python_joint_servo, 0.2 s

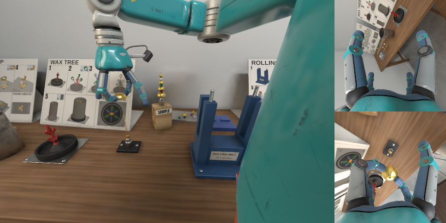R joints 67 60 -58 113 -93 95 135, 422 -240 176, 0 1 -100, -34 94 1, 29, tips 0 -21 111, 76 0 122, 0 21 111, -76 0 122. L joints 20 86 0 144 -99 51 -92, 387 241 323, 62 -54 -57, -78 -49 -38, 126, tips 0 73 123, 73 0 123, 0 -73 123, -73 0 123. Torso joints 443. Base. Head -53 26. Camera 132 -73 287, 55 -71 -44, -79 -61 0
right.servo_j([1.174, 1.053, -1.008, 1.974, -1.621, 1.651, 2.360])
right.gripper.move(0.029)
right.move_thumb(0.000, -0.021, 0.111)
right.move_index(0.076, 0.000, 0.122)
right.move_middle(0.000, 0.021, 0.111)
right.move_ring(-0.076, 0.000, 0.122)
left.servo_j([0.347, 1.508, 0.006, 2.509, -1.720, 0.897, -1.598])
left.gripper.move(0.126)
left.move_thumb(0.000, 0.073, 0.123)
left.move_index(0.073, 0.000, 0.123)
left.move_middle(0.000, -0.073, 0.123)
left.move_ring(-0.073, 0.000, 0.123)
torso.move(0.443)
base.move(0.000, 0.000, 0.000)
head.move(-0.918, 0.455)

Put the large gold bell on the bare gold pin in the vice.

right.servo_j([1.153, 1.048, -1.020, 1.977, -1.644, 1.634, 2.360])
right.gripper.move(0.014)
right.move_thumb(0.000, -0.016, 0.108)
right.move_middle(0.000, 0.013, 0.106)
